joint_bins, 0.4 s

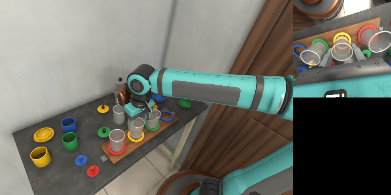R joints -35 -16 120 0 76 25, 408 244 94, 0 0 -100, -17 99 0, 57. Camera 32 492 613, 62 -46 -63, -51 -85 12

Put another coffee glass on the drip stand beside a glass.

128 128 129 128 127 128 110
